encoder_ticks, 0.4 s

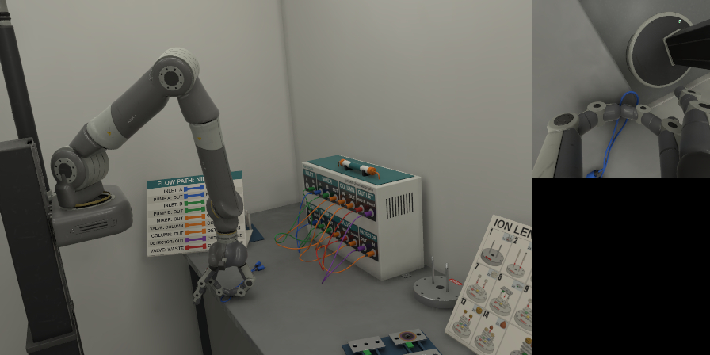R joints 40 50 18 129 -69 17 -115, 393 -130 10, -6 4 -100, -84 54 7, 0, tips 0 -12 158, 30 96 176, 0 7 162, -30 96 176. Torso joints 961. Base. Camera 29 -1414 689, 36 90 -25, 91 -40 -11
2505,2619,2257,3513,1261,2245,744,0,0,-12,158,30,96,176,0,7,162,-30,96,176,961,0,0,2048

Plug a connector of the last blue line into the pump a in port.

2523,2625,2275,3509,1180,2277,509,0,0,-4,154,30,95,176,0,-7,153,-30,95,176,961,0,0,2048
